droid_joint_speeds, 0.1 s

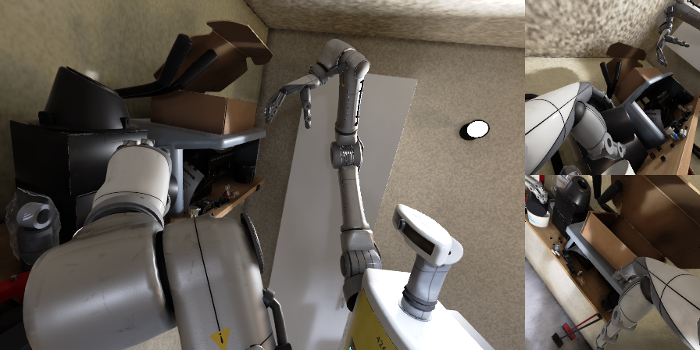R joints 169 74 -98 75 120 -115 39, 369 -319 233, 0 0 -100, 100 0 0, 104, tips 9 -10 133, 25 112 135, 7 113 135, -11 113 131. L joints 94 69 -39 93 137 -37 -20, 618 96 123, 28 -81 -52, -14 50 -85, 61, tips 12 -11 134, 25 -88 135, 6 -89 136, -12 -87 131. Torso joints 869. Camera 480 474 275, -7 -96 -27, -99 3 15

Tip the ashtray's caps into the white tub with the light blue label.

[0.00, 0.01, 0.00, 0.02, 0.00, 0.01, 0.01, 0.00, 0.000, 0.000, 0.000, 0.000, 0.000, 0.000, 0.000, 0.000, 0.000, 0.000, 0.000, 0.000, -0.01, 0.03, -0.09, 0.01, 0.12, 0.15, 0.19, 0.56, 0.000, 0.010, 0.000, 0.000, 0.000, 0.000, 0.000, 0.000, 0.000, 0.000, 0.000, 0.000, 0.004]
